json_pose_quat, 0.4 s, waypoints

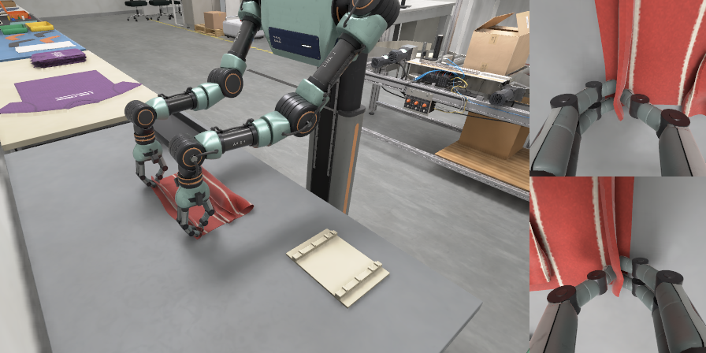R 586 -149 17, 2 0 -100, 100 1 2, 0, tips 0 -9 145, 12 6 146, -12 6 147. L 582 148 17, 2 0 -100, -100 -1 -2, 1, tips 0 10 145, 12 -7 146, -12 -8 146. Base. Camera 848 810 620, -51 -67 -54, -80 61 -1
{"right": {"position": [0.586, -0.149, 0.017], "rotation": [0.006, 0.705, 0.709, 0.007], "gripper": 0.000, "thumb": [0.000, -0.009, 0.145], "index": [0.012, 0.006, 0.146], "middle": [-0.012, 0.006, 0.147]}, "left": {"position": [0.582, 0.148, 0.017], "rotation": [0.008, -0.710, 0.704, -0.006], "gripper": 0.001, "thumb": [0.000, 0.010, 0.145], "index": [0.012, -0.007, 0.146], "middle": [-0.012, -0.008, 0.146]}, "base": [0.000, 0.000, 0.000]}

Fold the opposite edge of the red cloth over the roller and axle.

{"right": {"position": [0.584, -0.149, 0.013], "rotation": [0.004, 0.705, 0.709, 0.004], "thumb": [0.000, -0.003, 0.143], "index": [0.012, 0.000, 0.144], "middle": [-0.012, -0.001, 0.144]}, "left": {"position": [0.580, 0.148, 0.013], "rotation": [0.007, -0.709, 0.705, -0.003], "gripper": 0.000, "thumb": [0.000, 0.004, 0.146], "index": [0.012, -0.001, 0.147], "middle": [-0.012, -0.001, 0.147]}}
